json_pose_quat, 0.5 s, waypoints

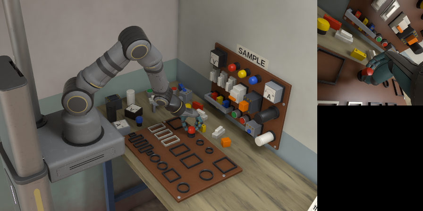R 500 -60 51, 8 -1 -100, 92 -39 8, 26, tips 12 19 104, 18 56 106, 3 59 105. Base. Camera -361 -1138 1081, 45 70 -56, 84 -54 0
{"arm": {"position": [0.500, -0.060, 0.051], "rotation": [0.025, 0.833, 0.552, 0.032], "gripper": 0.026, "thumb": [0.012, 0.019, 0.104], "index": [0.018, 0.056, 0.106], "middle": [0.003, 0.059, 0.105]}, "base": [0.000, 0.000, 0.000]}

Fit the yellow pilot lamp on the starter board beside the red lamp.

{"arm": {"position": [0.465, -0.017, 0.084], "rotation": [0.021, 0.833, 0.552, 0.026], "gripper": 0.050, "thumb": [0.013, 0.008, 0.104], "index": [0.018, 0.070, 0.106], "middle": [0.003, 0.071, 0.106]}}
